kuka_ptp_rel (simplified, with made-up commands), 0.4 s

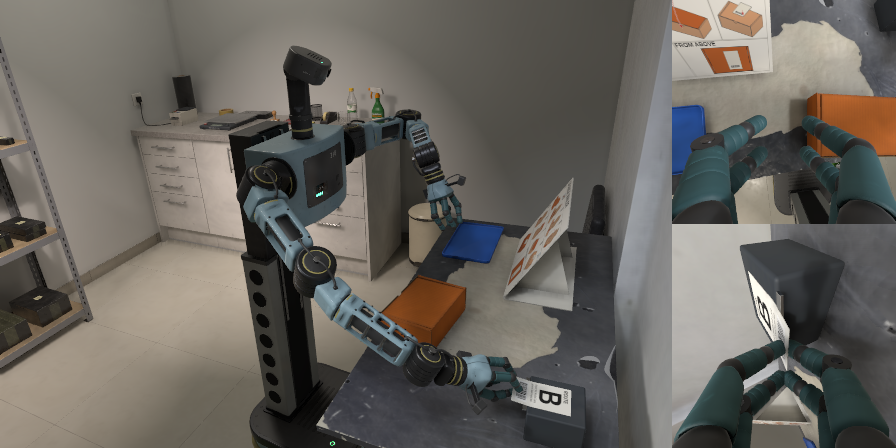R joints 56 27 -71 28 -24 37 -86, 715 -234 87, 70 59 -41, -46 -6 -88, 0, tips 18 -4 130, 19 5 131, -19 5 130, -19 -4 130. L joints 94 77 -99 139 -113 67 -26, 421 214 227, 42 -14 -90, -6 -99 12, 34, tips 18 25 131, 19 -25 131, -19 -26 131, -19 25 131. Torso joints 722. Base. Camera 852 -1106 856, -49 77 -41, 86 51 -7

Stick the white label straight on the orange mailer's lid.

R: PTP_REL {A1 0.64, A2 2.59, A3 -1.28, A4 4.82, A5 -0.76, A6 -2.05, A7 2.82}
L: PTP_REL {A1 0.02, A2 0.07, A3 0.01, A4 0.11, A5 -0.02, A6 0.03, A7 0.04}
